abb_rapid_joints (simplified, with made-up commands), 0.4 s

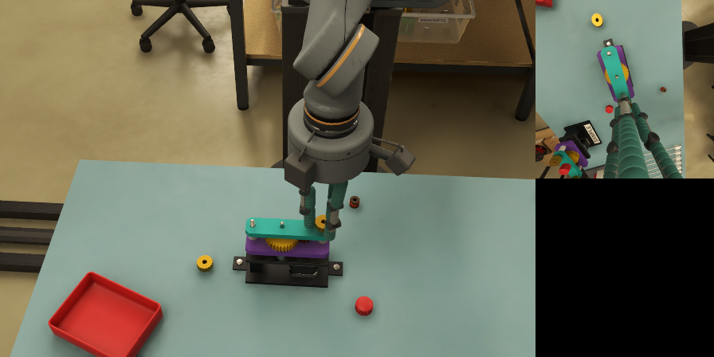R joints -2 7 36 99 -14 53 44, 600 -27 120, -1 0 -100, -89 -45 1, 23. Torso joints 817. Base. Camera 1155 -46 857, -65 -7 -76, -8 100 -2
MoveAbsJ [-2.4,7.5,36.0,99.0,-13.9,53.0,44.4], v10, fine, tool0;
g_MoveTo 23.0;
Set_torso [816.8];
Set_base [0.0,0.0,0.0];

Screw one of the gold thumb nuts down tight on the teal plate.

MoveAbsJ [-9.9,17.6,36.7,97.7,-14.7,53.6,93.7], v150, fine, tool0;
g_MoveTo 13.1;
